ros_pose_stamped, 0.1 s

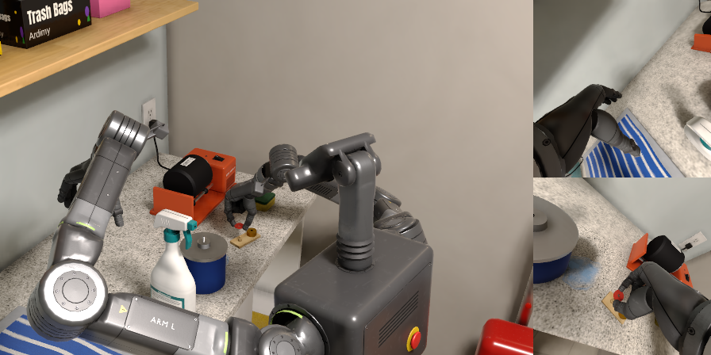R 485 -224 948, 0 0 -100, 97 22 0, 8, tips 15 30 124, 16 63 125, 7 44 65, -9 41 57, -21 41 53. L 496 190 1170, 0 0 -100, -100 0 0, 96, tips 15 12 123, 21 -106 124, 4 -106 125, -13 -107 122, -28 -104 102. Base. Camera -387 833 1831, 53 -70 -48, -78 -62 5
right_pose: {position: {x: 0.4854, y: -0.2239, z: 0.9478}, orientation: {x: 0.623, y: 0.782, z: -0.001, w: 0.000}}
right_gripper: {position: 0.0084}
right_thumb: {thumb_x: 0.0151, thumb_y: 0.0300, thumb_z: 0.1241}
right_index: {index_x: 0.0155, index_y: 0.0629, index_z: 0.1254}
right_middle: {middle_x: 0.0067, middle_y: 0.0439, middle_z: 0.0652}
right_ring: {ring_x: -0.0095, ring_y: 0.0409, ring_z: 0.0574}
right_little: {little_x: -0.0214, little_y: 0.0407, little_z: 0.0525}
left_pose: {position: {x: 0.4964, y: 0.1902, z: 1.1698}, orientation: {x: 0.707, y: -0.707, z: -0.001, w: 0.000}}
left_gripper: {position: 0.0960}
left_thumb: {thumb_x: 0.0151, thumb_y: 0.0120, thumb_z: 0.1231}
left_index: {index_x: 0.0211, index_y: -0.1057, index_z: 0.1242}
left_middle: {middle_x: 0.0040, middle_y: -0.1062, middle_z: 0.1253}
left_ring: {ring_x: -0.0125, ring_y: -0.1069, ring_z: 0.1215}
left_little: {little_x: -0.0281, little_y: -0.1044, little_z: 0.1022}
base: {forward: 0.0000, left: 0.0000, turn_left: 0.000}

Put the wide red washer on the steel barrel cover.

right_pose: {position: {x: 0.4743, y: -0.1900, z: 0.9827}, orientation: {x: 0.567, y: 0.824, z: -0.001, w: 0.000}}
right_gripper: {position: 0.0000}
right_thumb: {thumb_x: 0.0162, thumb_y: 0.0382, thumb_z: 0.1217}
right_index: {index_x: 0.0167, index_y: 0.0544, index_z: 0.1234}
right_middle: {middle_x: 0.0067, middle_y: 0.0449, middle_z: 0.0632}
right_ring: {ring_x: -0.0105, ring_y: 0.0419, ring_z: 0.0564}
right_little: {little_x: -0.0213, little_y: 0.0413, little_z: 0.0512}
left_pose: {position: {x: 0.4962, y: 0.1903, z: 1.1698}, orientation: {x: 0.707, y: -0.707, z: -0.001, w: 0.000}}
